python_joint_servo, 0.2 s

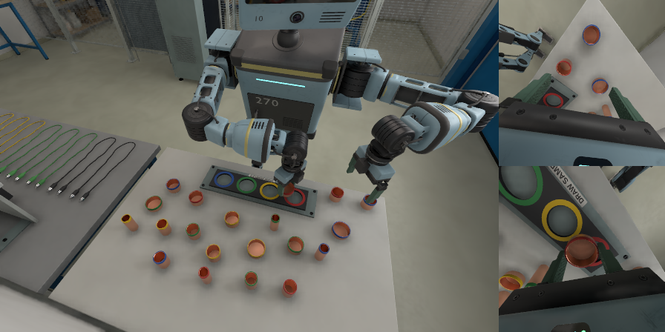R joints 104 -3 -92 91 83 -89 34, 384 103 66, -1 0 -100, -87 49 1, 57. L joints 120 74 -92 130 95 -92 -5, 368 325 155, 1 -1 -100, 87 49 0, 110. Torso joints 445. Base. Camera 876 118 727, -63 -20 -75, -30 95 0
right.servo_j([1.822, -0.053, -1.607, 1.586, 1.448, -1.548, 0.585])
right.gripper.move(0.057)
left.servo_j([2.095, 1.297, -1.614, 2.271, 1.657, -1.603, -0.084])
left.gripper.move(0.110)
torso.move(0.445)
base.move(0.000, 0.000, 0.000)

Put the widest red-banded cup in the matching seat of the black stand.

right.servo_j([1.808, -0.138, -1.608, 1.483, 1.434, -1.540, 0.567])
right.gripper.move(0.047)
left.servo_j([2.094, 1.296, -1.615, 2.272, 1.657, -1.602, -0.083])
